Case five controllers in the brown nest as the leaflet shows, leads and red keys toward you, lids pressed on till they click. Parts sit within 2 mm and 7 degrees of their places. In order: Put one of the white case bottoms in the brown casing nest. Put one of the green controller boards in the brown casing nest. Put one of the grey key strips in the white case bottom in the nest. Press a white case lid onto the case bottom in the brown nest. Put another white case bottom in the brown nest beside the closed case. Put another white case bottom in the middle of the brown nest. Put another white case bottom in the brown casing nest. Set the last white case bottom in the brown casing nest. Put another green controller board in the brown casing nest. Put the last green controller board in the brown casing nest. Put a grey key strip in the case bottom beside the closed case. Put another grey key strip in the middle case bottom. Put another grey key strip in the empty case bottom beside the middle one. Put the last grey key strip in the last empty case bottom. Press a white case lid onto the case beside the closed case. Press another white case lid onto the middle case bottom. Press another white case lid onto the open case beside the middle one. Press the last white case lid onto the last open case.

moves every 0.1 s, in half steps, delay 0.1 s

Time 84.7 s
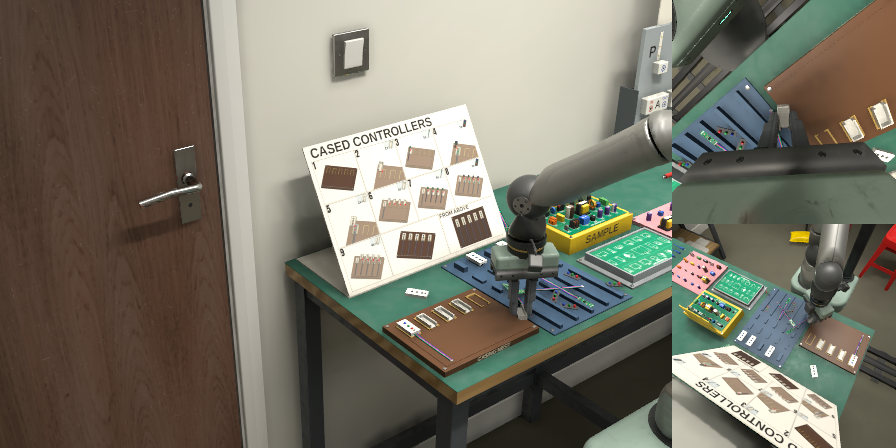C527 R579713573502600502400502493016e644608530

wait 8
R518492498
hold
hold
hold
hold
hold
R518492498
hold
hold
hold
hold
hold
hold
R518492498
hold
hold
hold
hold
hold
hold
hold
R518492498
hold
hold
hold
hold
hold
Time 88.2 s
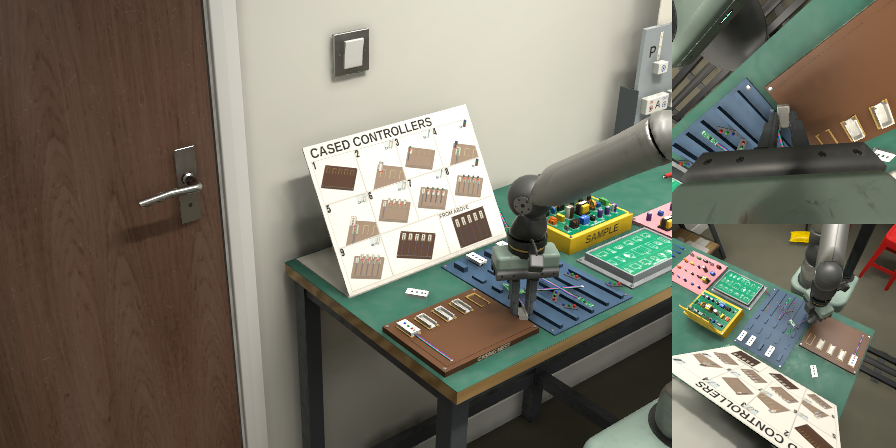C527 R579713573502600503400502493016e645608529

R518492498
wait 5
R518492498
hold
hold
hold
hold
R518492498
hold
hold
hold
hold
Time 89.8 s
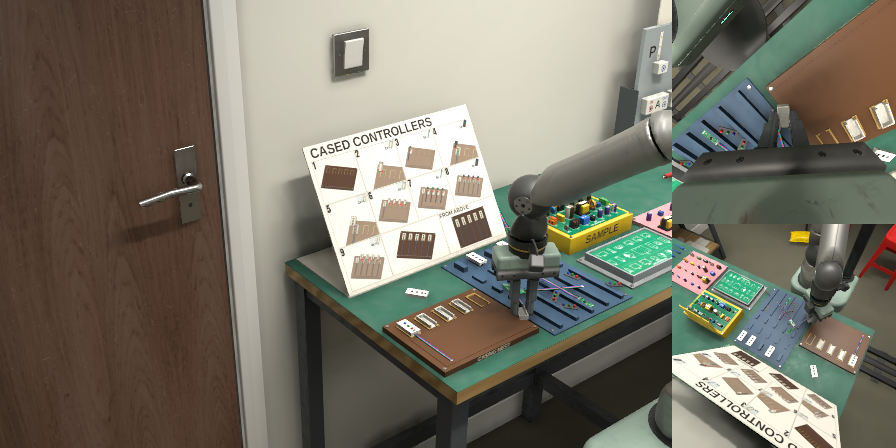C527 R581713573503600502400503493016e645608529

hold
hold
R500500500
hold
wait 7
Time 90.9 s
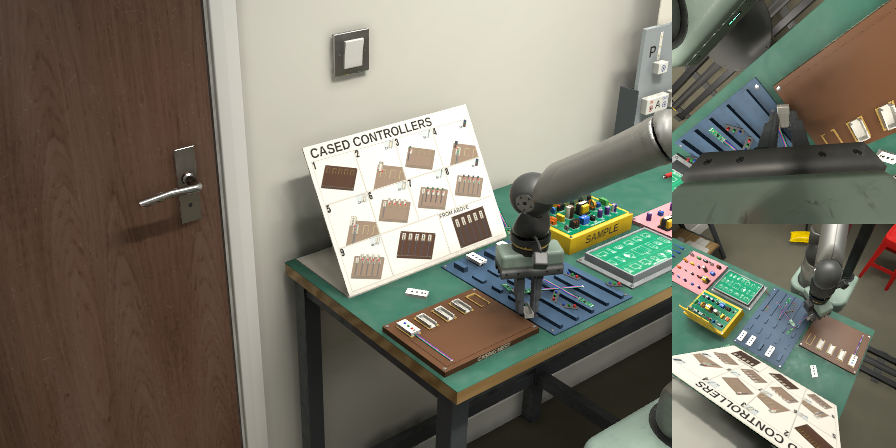C527 R582712573504600502400504492016e645608529

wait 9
R500492500
R500484500
R500480500500504500500
R497480501500512500500
